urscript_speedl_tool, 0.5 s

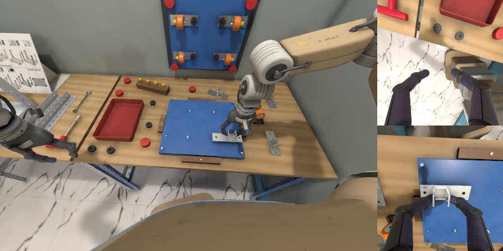R 181 475 299, -1 100 0, -100 -1 7, 23, tips 0 -18 144, 0 21 146. L -390 401 165, 0 100 0, 97 0 25, 45, tips 0 31 146, 0 -30 146. Base. Camera 555, 0 81 58, 100 0 0

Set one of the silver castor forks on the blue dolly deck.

speedl(in_tool([-0.001, -0.002, 0.017, -0.07, -0.02, -0.01]), a=5) # right
rq_move(238) # right
set_thumb([0.000, -0.002, 0.002]) # right
set_index([0.000, -0.002, -0.002]) # right
speedl(in_tool([0.000, 0.001, 0.000, 0.00, 0.00, 0.00]), a=5) # left
rq_move(164) # left
set_thumb([0.000, 0.000, 0.000]) # left
set_index([0.000, 0.000, 0.000]) # left
set_base([0.000, 0.000, 0.000])
